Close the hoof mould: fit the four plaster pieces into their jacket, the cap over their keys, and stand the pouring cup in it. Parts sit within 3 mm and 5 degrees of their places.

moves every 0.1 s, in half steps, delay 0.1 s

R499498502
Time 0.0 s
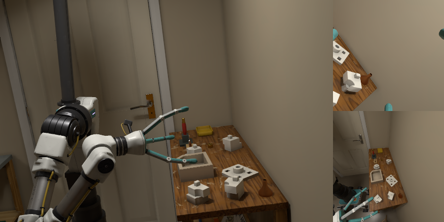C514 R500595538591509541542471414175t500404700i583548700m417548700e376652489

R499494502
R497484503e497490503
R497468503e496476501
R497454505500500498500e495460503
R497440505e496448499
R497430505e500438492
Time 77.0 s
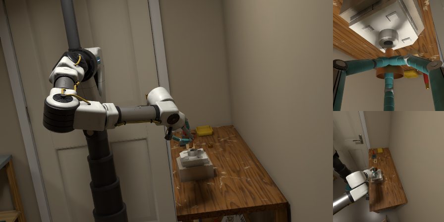C514 R506622606530573561439466571000t500495699i505503699m493505699e413557512

R498516500506502499500
R498522499506502499500
R500522500
R499522502
R499520504
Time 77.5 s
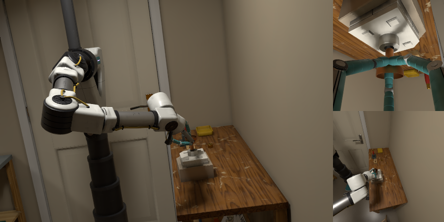C514 R506625606531571563439464571000t500495699i505503699m493505699e411558512

R499520502
R499522502
R499524502
R497524503
R497516503
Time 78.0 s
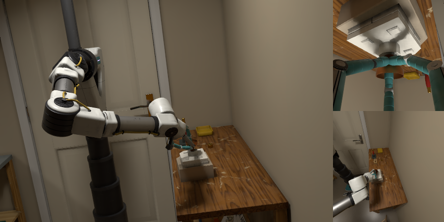C514 R506630606531571563439464571000t500495699i505503699m493505699e412560512

R499508502
hold
hold
hold
Rt500505498i494496497m506495497
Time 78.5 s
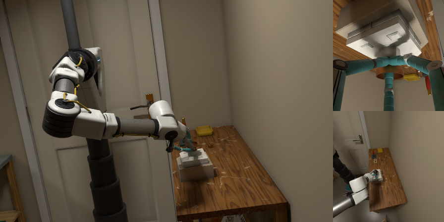C514 R506632606531571563439464571000t500496699i505503699m493505699e412561513

Rt500502499i498499499m502498499
Rt500499500i501500500m499500500
Rt500499500i501501500m499501500
Rt500498500i501501500m499501500
Rt500498500i502501500m498501500
Rt500494500i505503500m495502500
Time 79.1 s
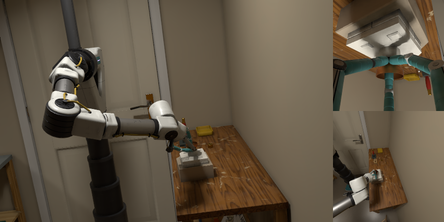C514 R506632606531571563439464571004t500493699i507504699m492506700e412561513

Rt500493500i505503500m496502500
Rm498501500
hold
R497496503t500498500i502501500m499500500
R493488496
R488476484t500497500i503502500m497501500
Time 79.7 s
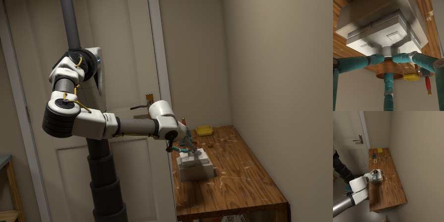C514 R506632606531571563439464571017t500485699i513507699m487508700e412561513

R485462475t500497500i503502500m497502500
R483454471
R483450473t500497500i503502500m497502500
R486446477t500497500
R486446479t500496500i504502500m496502500
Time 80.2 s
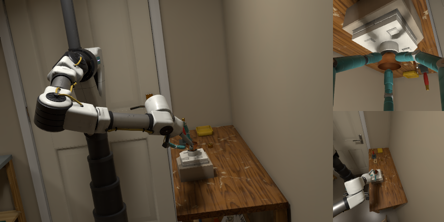C514 R504625600531571563439464571027t500480699i517510699m483510700e407555511

R487444481i502501500
R489446480t500495500i504502500m496502500
R487446481t500497500m498501500
R487450483t500496500i504502500m496502500
R490456484
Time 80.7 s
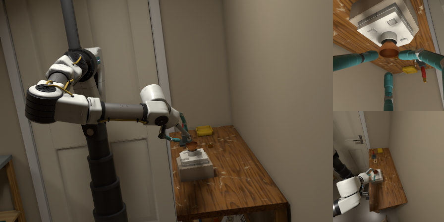C514 R501615596531571563439464571038t500474699i522513699m478513700e402548509

R494468491m498501500
hold
hold
hold
hold
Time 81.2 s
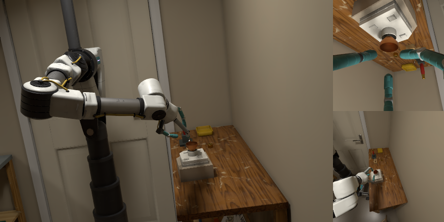C514 R500610594531571563439464571043t500472699i524514699m476514700e400545509

hold
hold
hold
hold
hold
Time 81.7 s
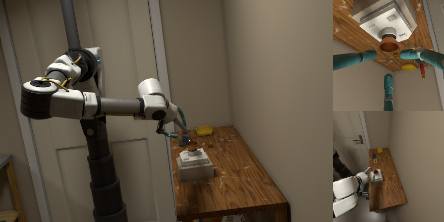C514 R500610594531571563439464571043t500472699i524514699m476514700e400545509

hold
hold
hold
hold
hold
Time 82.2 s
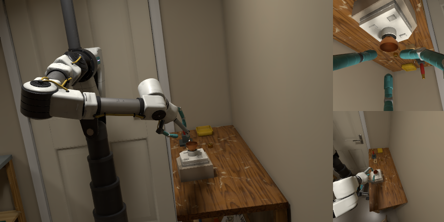C514 R500610594531571563439464571043t500472699i524514699m476514700e400545509

done
